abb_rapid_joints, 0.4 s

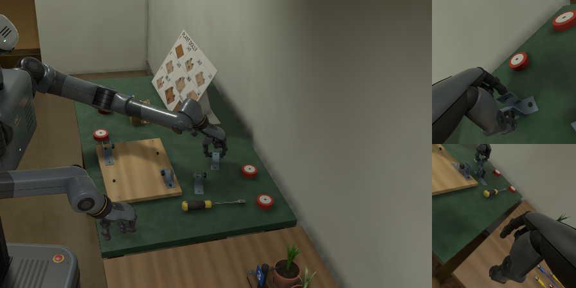R joints 101 118 -106 127 105 -43 -7, 491 -371 943, 1 0 -100, 87 49 0, 37, tips 17 9 123, 27 83 125, 6 44 75, -13 40 66. L joints 59 26 -40 60 27 -68 46, 784 168 846, 3 1 -100, -99 -16 -3, 25, tips 16 -17 124, 26 -72 126, 6 -44 75, -13 -40 66. Torso joints 556. Base. Camera 644 -1416 2022, 7 81 -58, 100 -2 9
T_ROB_R: MoveAbsJ [101.2,118.3,-105.8,127.3,104.8,-42.9,-6.7], vmax, fine, tool0;
T_ROB_R: g_MoveTo 37.4;
T_ROB_R: Set_thumb [17.1,9.4,123.4];
T_ROB_R: Set_index [26.8,83.0,125.1];
T_ROB_R: Set_middle [5.6,43.7,74.7];
T_ROB_R: Set_ring [-13.1,40.1,66.3];
T_ROB_L: MoveAbsJ [58.6,25.8,-40.4,60.0,27.4,-67.8,45.7], vmax, fine, tool0;
T_ROB_L: g_MoveTo 24.7;
T_ROB_L: Set_thumb [16.5,-16.6,123.9];
T_ROB_L: Set_index [25.8,-71.7,125.7];
T_ROB_L: Set_middle [5.6,-43.8,74.9];
T_ROB_L: Set_ring [-13.1,-39.9,66.4];
Set_torso [555.5];
Set_base [0.0,0.0,0.0];

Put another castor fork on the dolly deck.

T_ROB_R: MoveAbsJ [101.2,118.4,-105.8,127.4,104.8,-42.9,-6.7], vmax, fine, tool0;
T_ROB_R: g_MoveTo 37.7;
T_ROB_R: Set_thumb [17.0,9.6,123.4];
T_ROB_R: Set_index [26.5,82.8,125.0];
T_ROB_R: Set_middle [5.6,43.7,74.8];
T_ROB_R: Set_ring [-13.3,40.5,66.0];
T_ROB_L: MoveAbsJ [58.7,25.9,-40.3,60.3,27.5,-68.3,45.7], vmax, fine, tool0;
T_ROB_L: g_MoveTo 4.6;
T_ROB_L: Set_thumb [21.0,-56.7,110.4];
T_ROB_L: Set_index [22.6,-33.4,107.8];
T_ROB_L: Set_middle [5.6,-43.9,70.6];
T_ROB_L: Set_ring [-13.1,-39.9,62.1];
